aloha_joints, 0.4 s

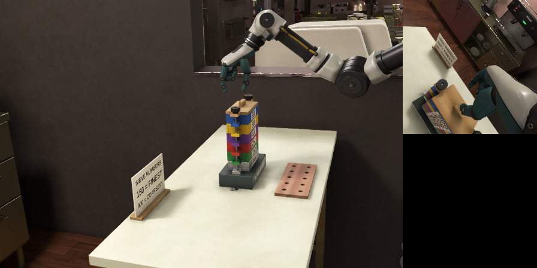R joints 48 30 80 37 -92 -15, 598 -416 1071, 1 0 -100, 97 23 1, 26, tips 15 18 124, 15 75 125, 7 43 74, -10 40 66, -22 39 59. Torso joints 394. Base. Camera 515 997 1375, 13 -94 -31, -99 -12 -5
[0.830, 0.527, 1.395, 0.651, -1.603, -0.270, 0.28, 0.015, 0.018, 0.124, 0.015, 0.075, 0.125, 0.007, 0.043, 0.074, -0.010, 0.040, 0.066, -0.022, 0.039, 0.059, 0.394, 0.000, 0.000, 0.000]

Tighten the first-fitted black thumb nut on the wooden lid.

[1.016, 0.622, 1.066, 0.850, -1.649, -0.706, 0.28, 0.015, 0.018, 0.124, 0.015, 0.075, 0.125, 0.007, 0.043, 0.074, -0.010, 0.040, 0.066, -0.021, 0.039, 0.059, 0.394, 0.000, 0.000, 0.000]
